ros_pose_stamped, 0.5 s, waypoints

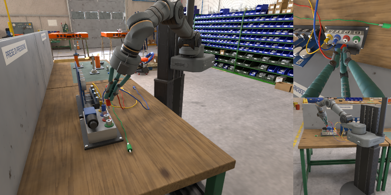R 14 -678 169, -46 -14 -88, 87 14 -47, 10. Base. Camera 553 -1135 432, -57 74 -36, 80 61 -1
pose: {position: {x: 0.0141, y: -0.6777, z: 0.1692}, orientation: {x: -0.623, y: -0.743, z: 0.205, w: 0.135}}
gripper: {position: 0.0104}
base: {forward: 0.0000, left: 0.0000, turn_left: 0.000}

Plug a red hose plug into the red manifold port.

pose: {position: {x: 0.0047, y: -0.6836, z: 0.1437}, orientation: {x: -0.575, y: -0.759, z: 0.239, w: 0.190}}
gripper: {position: 0.0000}
base: {forward: 0.0001, left: -0.0001, turn_left: 0.000}
